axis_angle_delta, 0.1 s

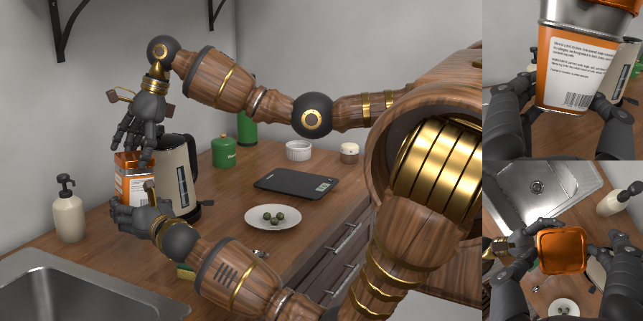R 746 68 250, 18 33 -93, 88 -48 -1, 75, tips 0 -48 145, 23 78 145, 0 45 146, -23 78 145. L 745 86 136, 90 -43 -5, -43 -90 -1, 68, tips 0 44 144, 23 -39 147, 0 -42 147, -23 -17 144. Camera -41 874 644, 50 -79 -35, -85 -53 -3

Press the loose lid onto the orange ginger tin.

right position: 0.1 0.2 -0.6; rotation: -0.11 0.57 -0.81 0.1; gripper: 6.0; thumb: 0.0 2.8 -0.4; index: 0.0 0.0 0.0; middle: 0.0 -4.1 -1.0; ring: 0.0 0.0 0.0
left position: 0.1 0.2 0.0; gripper: 5.3; thumb: 0.0 -2.6 -0.5; index: 0.0 1.9 -0.3; middle: 0.0 1.8 -0.2; ring: 0.0 -0.1 -0.1
